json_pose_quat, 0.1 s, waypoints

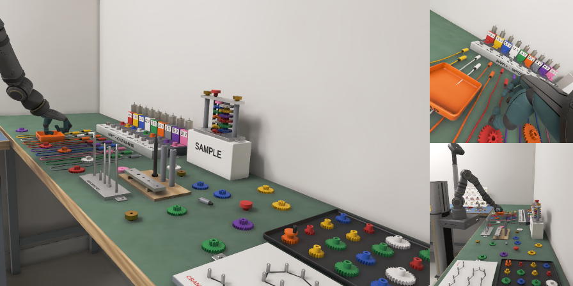R 353 298 39, 4 30 -95, 99 8 6, 15, tips 14 20 91, 14 59 91, 5 36 62. Base. Camera 291 -1108 333, 43 88 -22, 90 -43 7
{"arm": {"position": [0.353, 0.298, 0.039], "rotation": [0.089, -0.666, -0.730, -0.124], "gripper": 0.015, "thumb": [0.014, 0.020, 0.091], "index": [0.014, 0.059, 0.091], "middle": [0.005, 0.036, 0.062]}, "base": [0.000, 0.000, 0.000]}

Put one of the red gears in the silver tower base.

{"arm": {"position": [0.338, 0.285, 0.033], "rotation": [0.115, -0.485, -0.862, -0.094], "middle": [0.005, 0.036, 0.063]}}
